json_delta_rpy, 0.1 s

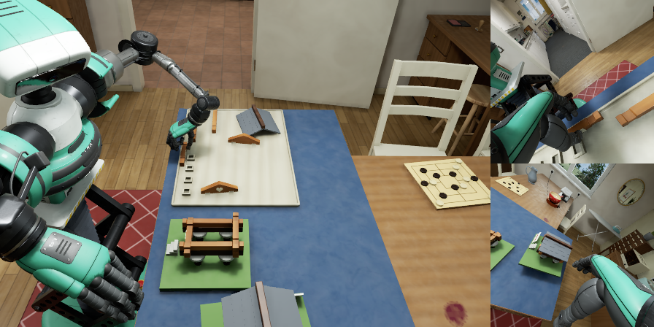R 378 -461 400, 0 0 -100, 100 0 0, 96, tips 15 -12 123, 21 106 124, 4 106 125, -13 107 122, -28 104 102. L 267 340 48, 1 0 -100, 99 16 1, 26, tips 15 -26 125, 24 -68 126, 6 -67 125, -10 -41 66, -22 -39 59. Base. Camera 621 -741 915, -8 76 -64, 99 13 3

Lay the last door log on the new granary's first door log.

{"left": {"position": {"x": -0.5, "y": -0.3, "z": -3.7}, "grip": 0.28}}
